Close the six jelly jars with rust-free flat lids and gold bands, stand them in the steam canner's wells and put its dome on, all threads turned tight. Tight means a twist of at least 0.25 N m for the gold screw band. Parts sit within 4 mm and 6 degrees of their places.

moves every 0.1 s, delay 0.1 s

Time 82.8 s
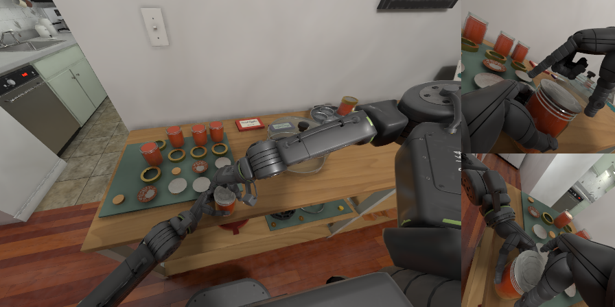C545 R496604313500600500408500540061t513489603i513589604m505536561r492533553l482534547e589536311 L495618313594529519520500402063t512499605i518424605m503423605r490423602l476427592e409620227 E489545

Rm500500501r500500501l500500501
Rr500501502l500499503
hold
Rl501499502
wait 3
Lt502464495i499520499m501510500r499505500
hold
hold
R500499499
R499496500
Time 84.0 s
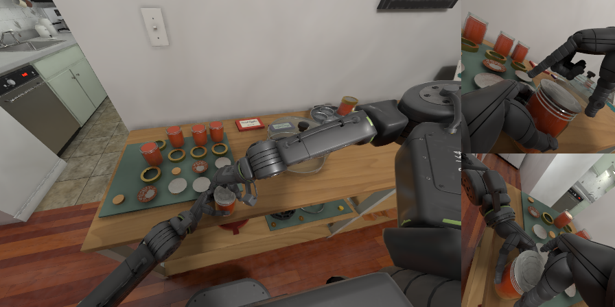C545 R496604313500600500408500540061t513489603i513589604m505536562r492534555l482533550e589536311 L495618313594529519520500402063t513499605i517424605m504423605r489423602l476427592e409620227 E489545

R497492502
R490488509
R482485518500501500500
R471485530500503500500
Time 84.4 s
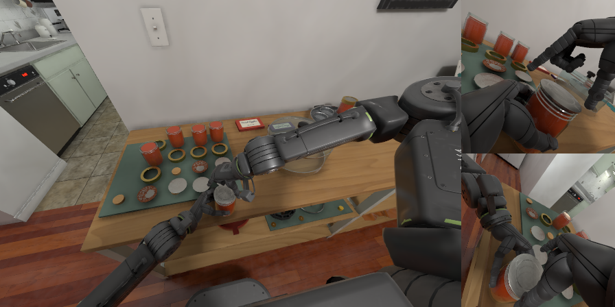C545 R492600317500600500409500541061t513489603i513589604m505536562r492534555l482533550e586534311 L495618313594529519520500402063t513499605i517423605m504423605r489423602l476427592e409620227 E489545

R462488540500504500500e461489514
R454495547500504500500e452495517
R450501552501504501500e448501517
R448507554501505501500 Lt501464494m500510499r501506501
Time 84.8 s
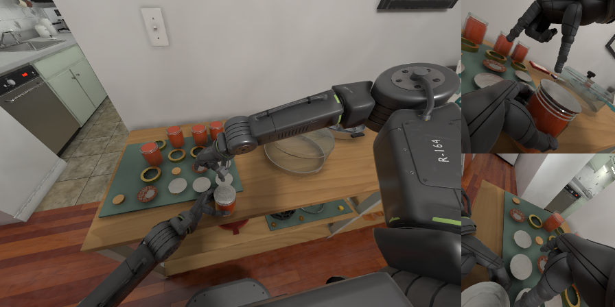C545 R479599331501600499410501544061t513489603i513589604m505537562r492534555l482533550e571532317 L496618313594529519520500402063t513499605i517424605m504423605r489423602l476427592e410620227 E489545

R448511555501505501500
R448514554501506501500
R448516554502506501500 Lr500505500
R449518553502506501500
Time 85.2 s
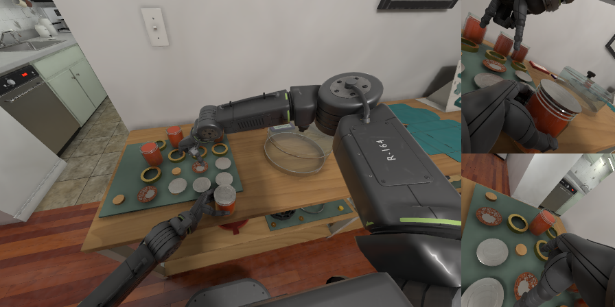C545 R458604352501600499414502550061t513489603i513589604m505537562r492534555l482533550e551539321 L496618312594529519520500402063t513499605i517424605m504423605r489423603l476427592e410620226 E489545

R450521552502505501500
R456522547502504501500
R463521540502503501500
R473517528502503501500e446537481
